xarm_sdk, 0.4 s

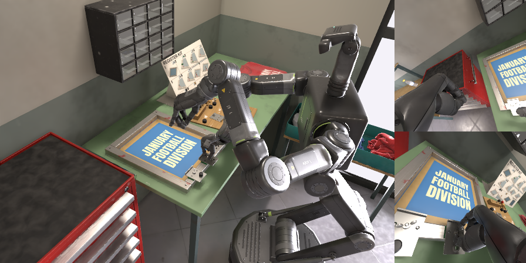R 447 18 57, -1 1 -100, 75 -66 -1, 5, tips 15 32 124, 15 62 125, 6 44 74, -10 40 66, -22 40 59. L 501 249 402, 0 0 -100, -100 0 0, 0, tips 12 -47 122, 21 -46 124, 5 -51 125, -12 -51 122, -28 -88 110. Base. Camera 343 1019 975, 12 -78 -61, -98 -19 5
right.set_servo_cartesian([447.4, 17.5, 57.1, -179.4, -0.2, 48.7])
right.set_gripper_position(48)
right.move_thumb(15.4, 32.4, 124.3)
right.move_index(15.3, 62.0, 125.1)
right.move_middle(6.3, 43.7, 74.1)
right.move_ring(-9.7, 40.2, 66.1)
right.move_little(-21.6, 39.5, 59.2)
left.set_servo_cartesian([501.4, 249.3, 402.0, -179.9, 0.0, -90.0])
left.set_gripper_position(0)
left.move_thumb(12.3, -47.0, 121.8)
left.move_index(20.8, -45.6, 123.6)
left.move_middle(5.3, -51.2, 125.3)
left.move_ring(-12.1, -50.7, 121.7)
left.move_little(-27.6, -88.1, 109.6)
base.move(0.0, 0.0, 0.0)

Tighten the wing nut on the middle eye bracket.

right.set_servo_cartesian([446.9, 16.7, 57.8, -179.9, -0.1, 40.6])
right.set_gripper_position(43)
right.move_thumb(14.2, 32.7, 123.9)
right.move_index(14.4, 61.9, 124.8)
right.move_middle(6.2, 43.5, 73.6)
right.move_ring(-9.7, 40.2, 65.6)
right.move_little(-21.3, 39.6, 58.4)
left.set_servo_cartesian([501.2, 249.2, 402.1, -179.9, 0.0, -90.0])
left.set_gripper_position(5)
left.move_thumb(21.1, -82.4, 98.2)
left.move_index(19.0, -27.4, 113.1)
left.move_middle(4.9, -38.3, 118.3)
left.move_ring(-12.2, -51.2, 121.8)
left.move_little(-27.5, -87.5, 110.1)
base.move(0.0, 0.1, 0.0)
